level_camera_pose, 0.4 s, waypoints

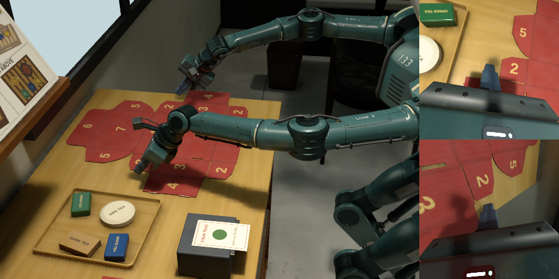R -121 809 1457, -62 78 13, -76 -63 15, 0. L -206 808 1042, -60 79 11, 20 1 98, 0. Base. Camera 1644, -2 57 82, 100 3 0
R470702614438578513424437515000 L449702510440579511520501598000 B500500500

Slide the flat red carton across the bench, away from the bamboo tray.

R470704614438577514424436515000 L449704511440579511520501598000
